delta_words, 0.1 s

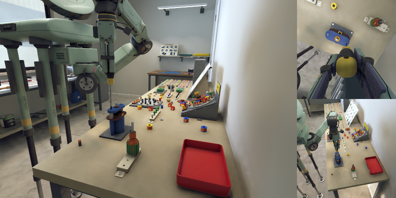R -145 44 613, 0 100 0, 9 0 -100, 31. Base. Camera 331, 0 26 97, 100 -1 0

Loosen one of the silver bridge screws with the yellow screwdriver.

R left 1 down 1 ccw 19 close 9 B500500500
